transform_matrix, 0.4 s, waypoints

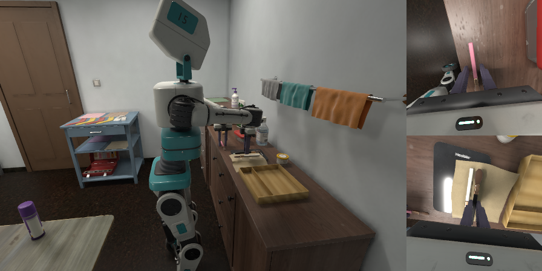R 442 120 70, 0 0 -100, -1 -100 0, 11. L 354 391 12, 0 0 -100, 100 -3 0, 34. Base. Camera 32 -932 588, 12 93 -35, 99 -14 -2
right matrix: 1.000 -0.010 0.001 0.442 -0.010 -1.000 -0.004 0.120 0.001 0.004 -1.000 0.070; gripper: 0.011
left matrix: 0.026 1.000 0.001 0.354 1.000 -0.026 -0.003 0.391 -0.003 0.001 -1.000 0.012; gripper: 0.034
base: 0.000 0.000 0.000

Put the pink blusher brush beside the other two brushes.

right matrix: 1.000 -0.019 0.004 0.442 -0.019 -1.000 0.001 0.123 0.004 -0.001 -1.000 0.046; gripper: 0.000
left matrix: 0.028 1.000 0.004 0.354 1.000 -0.028 0.001 0.391 0.001 0.004 -1.000 0.013
